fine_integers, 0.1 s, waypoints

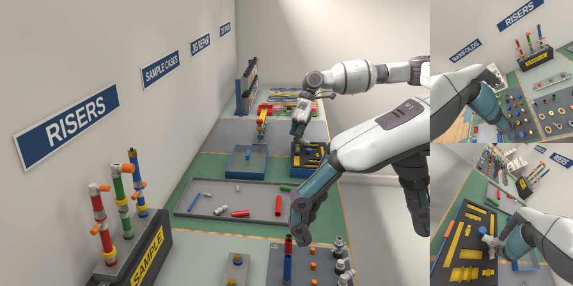R 496 -600 105, 13 -6 -99, 50 86 1, 4, tips 22 41 153, 24 75 155, 9 56 79. L 584 418 445, 0 0 -100, -100 0 0, 119, tips 22 14 152, 30 -130 154, 6 -130 154. Base. Camera 722 761 714, 9 -91 -41, -100 -7 -6
49625,-59972,10485,7815,28938,-352,389,2176,4091,15289,2447,7469,15482,885,5571,7910,58388,41847,44490,22216,-22200,85,11900,2150,1371,15189,2990,-12968,15357,580,-13019,15447,0,0,0

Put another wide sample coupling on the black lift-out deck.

44700,-65308,10331,3489,29705,-181,65,2341,5188,14989,2565,6466,15181,885,5488,7969,58349,41819,44491,22213,-22205,-2,11900,2150,1371,15189,2990,-12967,15357,580,-13019,15447,9,50,-2
